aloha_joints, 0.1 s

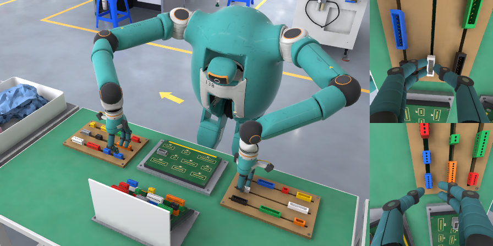R joints 83 58 -74 84 90 -82 -135, 524 -238 63, -5 0 -100, -100 1 5, 26, tips 0 -22 145, 12 21 147, -12 21 147. L joints 86 61 -87 97 -90 71 54, 476 224 32, -4 0 -100, 100 0 -4, 10, tips 0 12 145, 12 -15 146, -12 -15 146. Torso joints 467. Base. Camera 1302 399 880, -73 -35 -58, -44 90 2
[1.504, 1.067, -1.510, 1.688, -1.573, 1.247, 0.937, 0.08, 0.000, 0.012, 0.145, 0.012, -0.015, 0.146, -0.012, -0.015, 0.146, 1.449, 1.004, -1.300, 1.472, 1.563, -1.423, -2.364, 0.20, 0.000, -0.022, 0.145, 0.012, 0.021, 0.147, -0.012, 0.021, 0.147, 0.467, 0.000, 0.000, 0.000]

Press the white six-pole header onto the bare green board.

[1.504, 1.067, -1.510, 1.688, -1.573, 1.247, 0.937, 0.00, 0.000, -0.002, 0.138, 0.012, -0.003, 0.141, -0.012, -0.003, 0.142, 1.449, 1.004, -1.300, 1.472, 1.563, -1.423, -2.364, 0.21, 0.000, -0.022, 0.145, 0.012, 0.021, 0.146, -0.012, 0.021, 0.146, 0.467, 0.000, 0.000, 0.000]
